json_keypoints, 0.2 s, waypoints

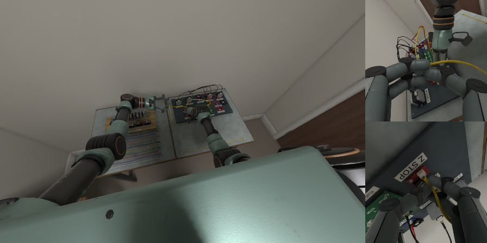R 618 -173 52, 54 14 -83, 44 79 42, 0, tips 0 0 144, 12 11 148, -12 4 147. L 605 -38 219, 0 -95 -31, -77 20 -61, 0, tips 0 5 129, 12 -3 131, -12 -3 131. Base. Camera 117 -14 812, 50 -11 -86, -22 -98 0
{"right": {"points": [552.9, -190.3, 151.2, 613.7, -181.2, 47.7, 622.5, -165.3, 56.1], "thumb": [0.0, -0.3, 143.8], "index": [11.5, 11.4, 147.7], "middle": [-11.5, 4.0, 146.9]}, "left": {"points": [605.0, 76.1, 255.9, 597.2, -36.0, 212.6, 612.5, -40.0, 224.8], "thumb": [0.0, 5.1, 129.5], "index": [11.5, -3.1, 130.7], "middle": [-11.5, -3.4, 130.7]}, "base": [0.0, 0.0, 0.000]}

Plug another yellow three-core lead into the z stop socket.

{"right": {"points": [549.9, -192.1, 138.8, 608.9, -183.6, 34.1, 617.8, -167.7, 42.4], "thumb": [0.0, 8.5, 139.9], "index": [11.5, -3.9, 142.6], "middle": [-11.5, -5.2, 142.7]}, "left": {"points": [606.2, 75.5, 255.3, 598.0, -36.5, 211.8, 613.8, -40.6, 224.4], "thumb": [0.0, -9.3, 118.1], "index": [11.5, 9.1, 122.6], "middle": [-11.5, 8.8, 122.3]}}
